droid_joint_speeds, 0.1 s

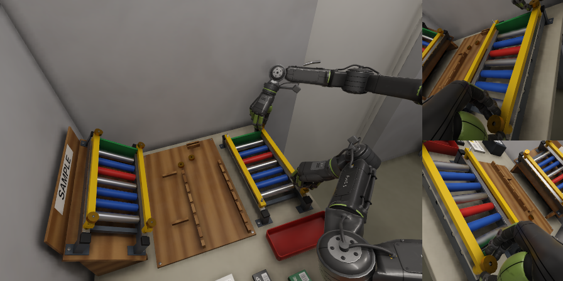R joints 61 46 -52 56 98 -75 -66, 575 -337 98, 0 0 -100, 41 91 0, 24, tips 15 28 125, 24 67 125, 6 66 126, -10 40 66, -21 39 60. L joints 73 11 -96 116 34 -93 96, 383 -62 97, 1 0 -100, -99 17 -1, 23, tips 15 -27 125, 24 -65 126, 6 -66 125, -10 -40 66, -21 -39 60. Torso joints 464. Base. Camera 504 471 782, 26 -67 -70, -95 -31 -6

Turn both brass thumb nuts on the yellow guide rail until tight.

[-0.33, 0.44, -0.02, 1.02, -0.54, 0.93, 1.86, 0.93, 0.000, 0.000, 0.000, 0.000, -0.018, 0.001, 0.000, 0.000, 0.000, 0.000, 0.000, 0.000, 0.000, 0.000, 0.000, 0.13, 0.40, -0.05, 0.12, 0.13, 0.98, -1.05, 0.92, 0.000, 0.000, 0.000, 0.000, 0.000, 0.000, 0.000, 0.000, 0.000, 0.000, 0.000, 0.000, 0.000, 0.000, 0.000, 0.000, 0.000, 0.000, 0.00]
